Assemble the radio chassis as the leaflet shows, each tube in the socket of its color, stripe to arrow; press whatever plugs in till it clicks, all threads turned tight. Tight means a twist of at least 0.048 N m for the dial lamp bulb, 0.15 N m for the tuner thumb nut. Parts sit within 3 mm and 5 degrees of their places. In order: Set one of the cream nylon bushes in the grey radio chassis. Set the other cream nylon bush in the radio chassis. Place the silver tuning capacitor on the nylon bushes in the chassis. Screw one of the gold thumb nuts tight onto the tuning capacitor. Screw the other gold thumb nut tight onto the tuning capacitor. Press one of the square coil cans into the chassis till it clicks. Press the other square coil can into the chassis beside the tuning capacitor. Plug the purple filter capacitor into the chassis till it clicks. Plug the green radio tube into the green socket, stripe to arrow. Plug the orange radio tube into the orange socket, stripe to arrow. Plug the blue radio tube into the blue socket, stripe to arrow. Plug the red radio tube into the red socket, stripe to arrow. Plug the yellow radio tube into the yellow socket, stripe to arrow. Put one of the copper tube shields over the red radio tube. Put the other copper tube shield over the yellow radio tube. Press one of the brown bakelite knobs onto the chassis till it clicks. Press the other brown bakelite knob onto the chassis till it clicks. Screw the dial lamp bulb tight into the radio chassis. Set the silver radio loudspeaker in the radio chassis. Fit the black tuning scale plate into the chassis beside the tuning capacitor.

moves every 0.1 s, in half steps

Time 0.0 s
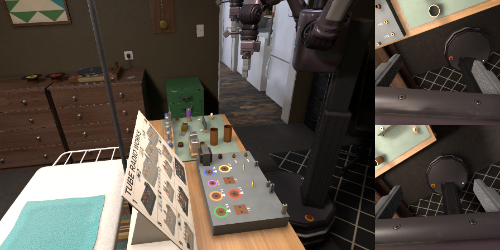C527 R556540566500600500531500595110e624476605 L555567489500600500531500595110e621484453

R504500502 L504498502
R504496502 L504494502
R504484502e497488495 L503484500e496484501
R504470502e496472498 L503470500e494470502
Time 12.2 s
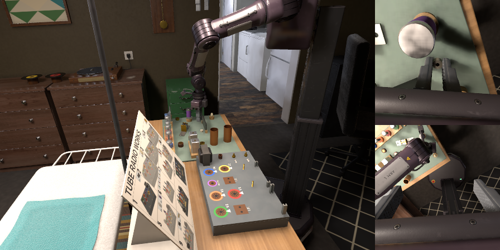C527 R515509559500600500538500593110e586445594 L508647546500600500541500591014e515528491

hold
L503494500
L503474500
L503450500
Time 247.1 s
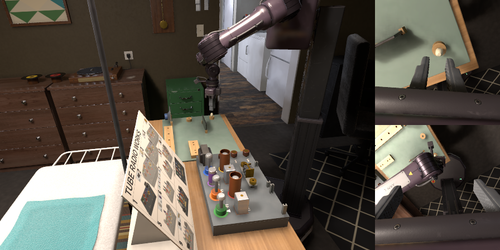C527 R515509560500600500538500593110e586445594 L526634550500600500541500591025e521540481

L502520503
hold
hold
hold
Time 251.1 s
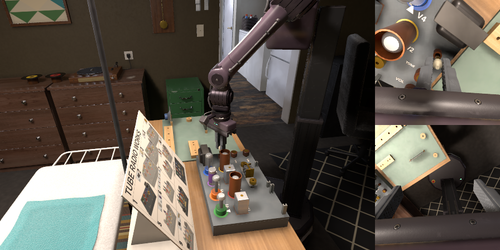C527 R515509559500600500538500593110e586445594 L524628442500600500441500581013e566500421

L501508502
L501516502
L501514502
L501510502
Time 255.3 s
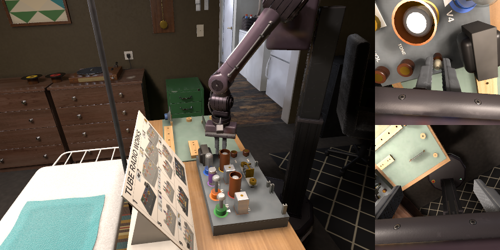C527 R515509559500600500538500593110e586446594 L524633442500600500404500527013e561501422

hold
hold
L502498503500496500500
L502496503500484500500
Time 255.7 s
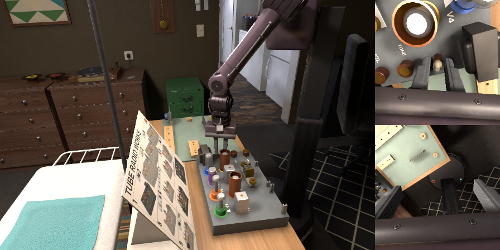C527 R515509559500600500538500593110e586446594 L524633442500600500403500526021e561501422

L501496502500466500500
L503496500498430501500
L503498500498400501500
L503498500500388500500
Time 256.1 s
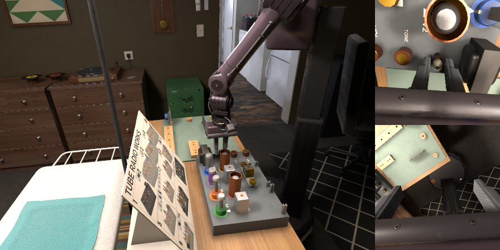C527 R515509559500600500538500593110e586446594 L524633442500600500403500477021e561501422

L503498500500384500500
L503498500500384500500
L504498502500384500500
L504498502500384500500
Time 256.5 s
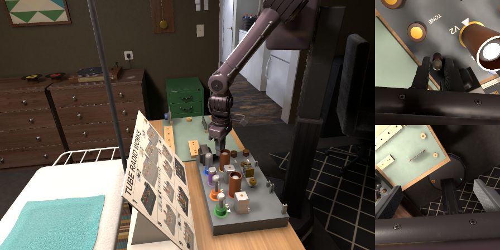C527 R515509559500600500538500593110e586446594 L524633442500600500457500410021e562501422

L503498500500384500500
L501498502500384500500
L501498502498384501500
L503498500500382500500
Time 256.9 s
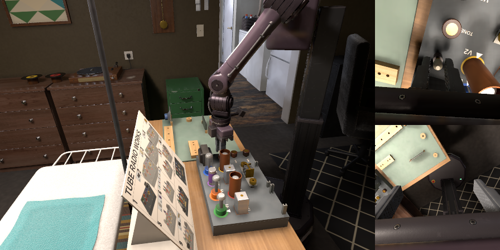C527 R515509559500600500538500593110e586446594 L523633442500600500542500409021e562501422

L503498500500384500500
L503498500499384498500
L504500502500384500500
L503500500500384500500e505508497
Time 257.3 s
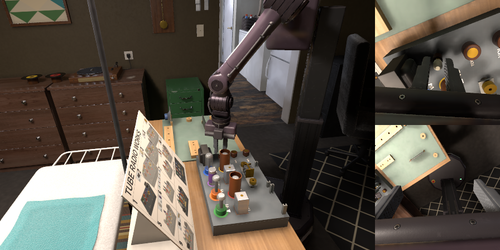C527 R515509559500600500538500593110e586446594 L524633442500600500597500476021e562501422

L503498500500384500500
L501496502500384500500
L504498502499384498500
L502498503500384500500
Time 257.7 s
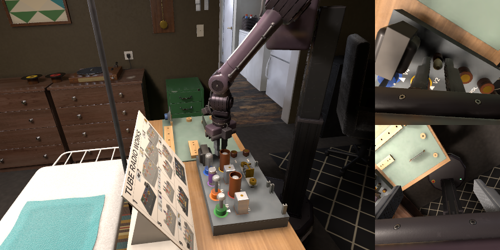C527 R515509559500600500538500593110e586446594 L524633442500600500580500560021e563502422

L501498502500384500500
L503498500500384500500
L503498500500384500500
L503498500500384500500
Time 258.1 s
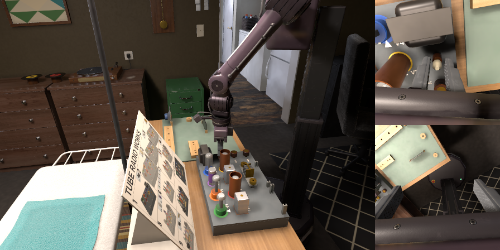C527 R515509559500600500538500593110e586446594 L523633442500600500504500600021e563502422

L503498500500384500500
L504498502500384500500
L504498502500392500491
L501498502500432500500
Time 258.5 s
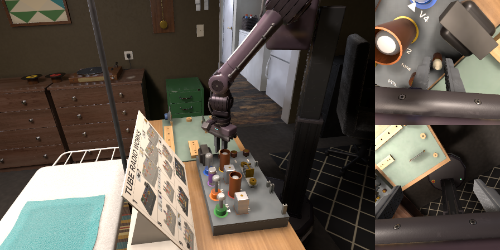C527 R515509559500600500538500593110e586446594 L524633442500600500427500568021e563502422

L501498502500476500500
hold
L503498500
hold
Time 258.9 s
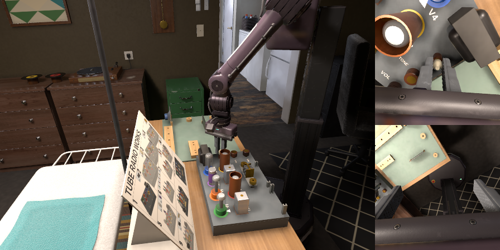C527 R515509559500600500538500593110e586446594 L524633442500600500420500560013e563502422

L503498500500508500500
L503498500500546500500
L501498502500588500500e500506497
L501498502498608501500
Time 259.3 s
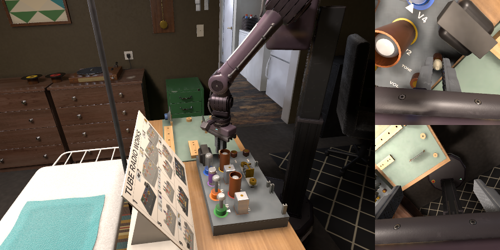C527 R515509559500600500538500593110e586446594 L524633442500600500437500577013e563503422

L501498502501610502500
L503498500500610500500
L503498500500610500500
L503498500500612500500
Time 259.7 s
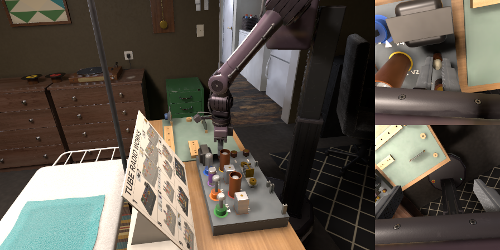C527 R515509559500600500538500593110e586446594 L524633442500600500526500597013e563502422

L501498502501612502500
L501498502500610503500
L501498502498610501500
L503498500500610500500
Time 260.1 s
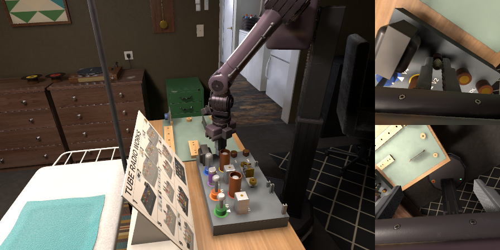C527 R515509559500600500538500593110e586446594 L524633442500600500589500545013e562502422

L503498500500610500500
L503498500500610500500
L503498500500610500500
L503498500501610502500e503504498
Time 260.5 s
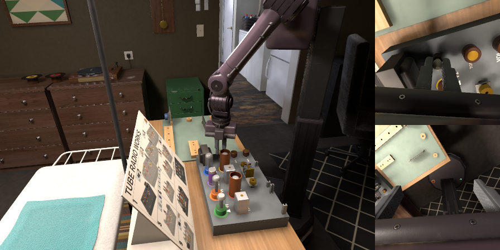C527 R515509559500600500538500593110e586446594 L524633442501600500593500463013e562501422

L501498502501612502500
L501498502500612500500
L501498502500610500500
L501498502501610502500
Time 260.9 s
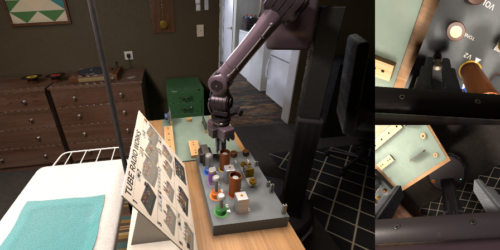C527 R515509559500600500538500593110e586446594 L524633442501600500534500406013e562502422

L501498502501610502500
L501498502500610503500
L503498500501610502500
L503498500500610500500
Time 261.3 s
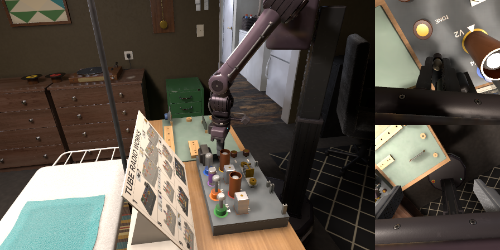C527 R515509559500600500538500593110e586446594 L524633442500600500452500412013e561501422

L501498502500610500500
L501498502500610500500
L501498502501612502500
L503498500501612502500
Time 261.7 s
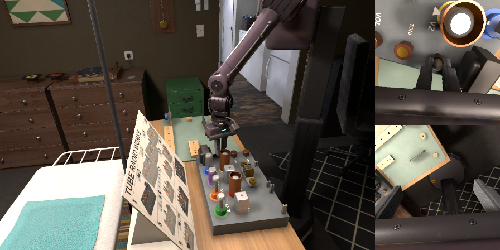C527 R515509559500600500538500593110e586446594 L524633442500600500403500477013e561501423

L503500500500602500500
L501498502500562500500
L503498500500522500500
hold
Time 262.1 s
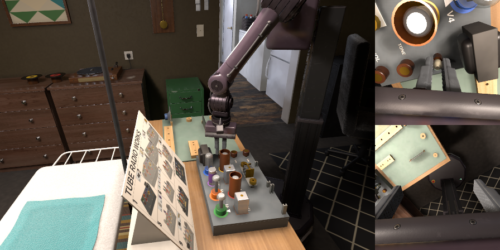C527 R515509559500600500538500593110e586446594 L524633442500600500404500526013e560501423

hold
L501498502500500500508
hold
hold
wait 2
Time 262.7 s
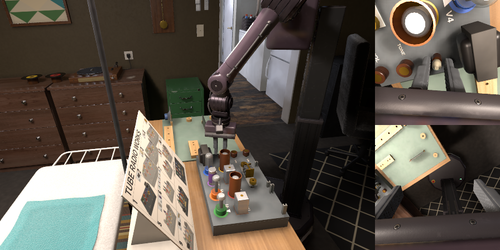C527 R515509559500600500538500593110e586446594 L523633442500600500404500526021e560501423

hold
L506498501498496501500
L506498501498484501500
L504498502500466500500e505508497
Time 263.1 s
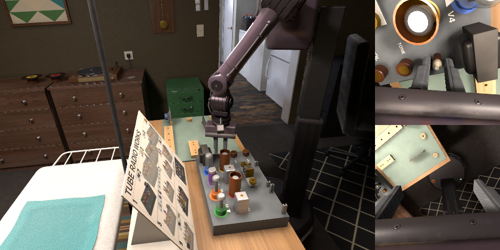C527 R515509559500600500538500593110e586446594 L524633442500600500402500521021e560501423

L503498500500432500500
L501498502500400500500
L504500499500386500500
L503500500500384500500
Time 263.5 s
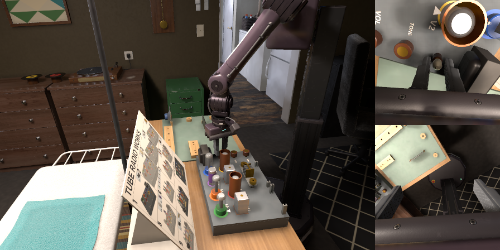C527 R515509559500600500538500593110e585445594 L524633442500600500411500455021e561501422

L503498500500384500500
L504498502500384500500
L504498502498384501500
L501498502498384501500
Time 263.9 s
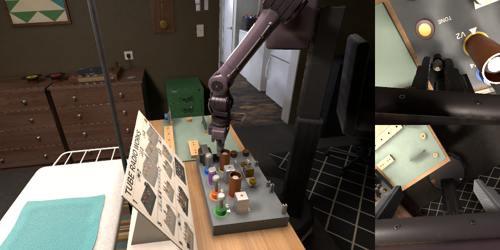C527 R515509559500600500538500593110e585445594 L524633442500600500478500402021e561501422

L501498502500384500500
L503498500500384500500
L503498500500384500500
L501498502500386500500
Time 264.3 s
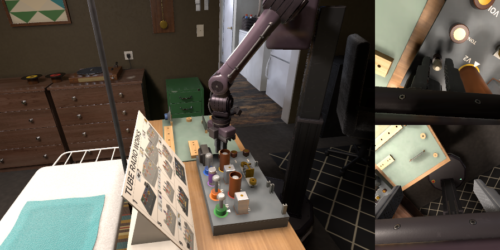C527 R515509559500600500538500593110e585445594 L524633442500600500553500415021e562501422

L501498502500384500500
L504498502500384500500e505508497
L504498499500384500500
L501496502500384500500
